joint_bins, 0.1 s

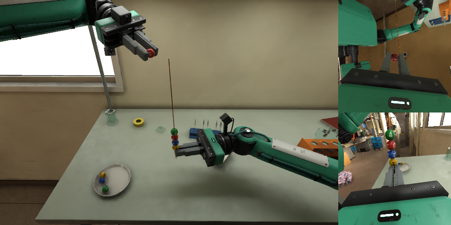R joints 62 50 -74 115 -25 39 -86, 472 -25 129, -18 98 -4, 98 18 4, 4. L joints 125 31 -110 80 5 88 86, 520 52 405, -59 -70 -40, 71 -69 17, 19. Torso joints 511. Base. Head 1 35. Camera 143 1 500, 82 1 -57, 1 -100 0

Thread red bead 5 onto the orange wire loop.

128 128 128 128 128 128 128 0 130 126 125 131 136 119 133 37 128 128 128 128 128 128
